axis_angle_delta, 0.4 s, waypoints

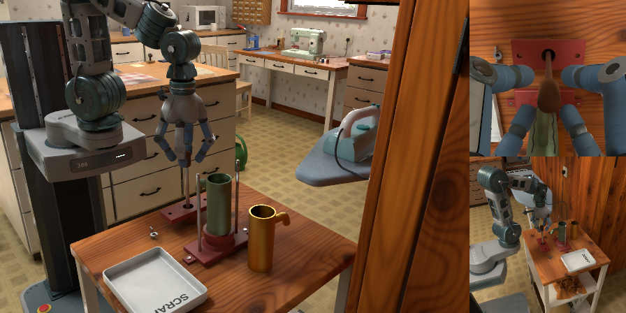R 437 162 190, 0 0 -100, 67 75 0, 45, tips 0 -32 157, 32 0 157, 0 32 158, -32 0 158. Camera 1190 -279 564, -72 57 -40, 62 79 2

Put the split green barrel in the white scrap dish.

position: 0.8 0.1 4.2; gripper: 4.6; thumb: 0.0 0.0 0.0; index: 0.0 0.0 0.0; middle: 0.0 0.0 0.0; ring: -0.1 0.0 0.0
